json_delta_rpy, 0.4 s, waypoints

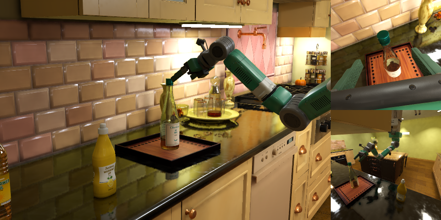R 693 -157 317, 82 -18 -54, -22 -98 0, 100. Camera -108 1158 491, 55 -81 -20, -83 -56 0

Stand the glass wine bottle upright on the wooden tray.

{"arm": {"position": {"x": -5.0, "y": 1.6, "z": 3.7}, "rotation": {"roll": 0.0, "pitch": 0.3, "yaw": 0.0}}}
